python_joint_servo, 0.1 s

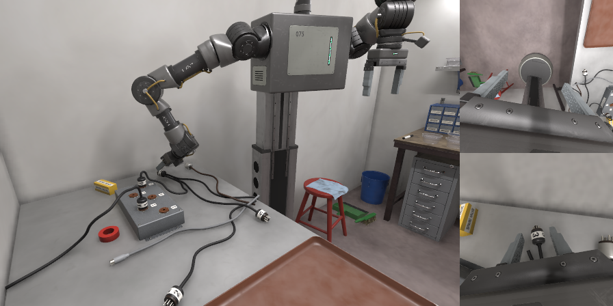R joints 148 114 125 105 -71 -60 93, -171 -566 858, -59 -50 -63, -65 76 1, 52. L joints 128 10 -112 128 -56 21 -153, 379 77 1209, 0 0 -100, 0 -100 0, 110. Torso joints 892. Base. Camera 955 -633 1283, -89 32 -32, 34 94 -2
right.servo_j([2.583, 1.983, 2.181, 1.833, -1.238, -1.052, 1.615])
right.gripper.move(0.052)
left.servo_j([2.230, 0.171, -1.946, 2.232, -0.976, 0.365, -2.664])
left.gripper.move(0.110)
torso.move(0.892)
base.move(0.000, 0.000, 0.000)

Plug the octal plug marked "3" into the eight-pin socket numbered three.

right.servo_j([2.585, 1.994, 2.174, 1.797, -1.185, -1.054, 1.564])
right.gripper.move(0.042)
